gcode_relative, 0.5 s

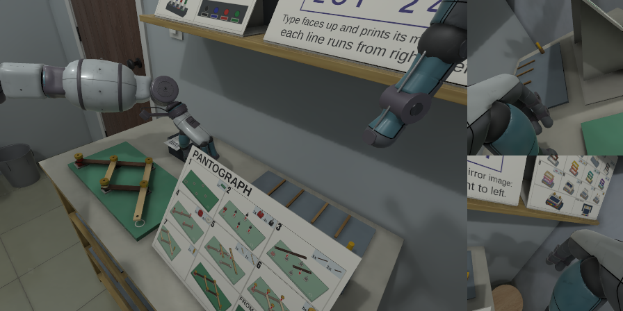R 590 -99 522, 0 -1 -100, 87 -50 0, 119, tips 21 -14 152, 30 130 154, 6 130 155. L 633 468 94, 2 -6 -100, -52 85 -7, 33, tips 21 -32 153, 33 -85 154, 9 -85 154. Base. Camera 334 -136 609, 48 66 -58, 83 -56 6

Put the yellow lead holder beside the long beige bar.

T2 G91 G1 X90.2 Y-84.1 Z26.1 A0.8 B0.3 C27.1 S31.9
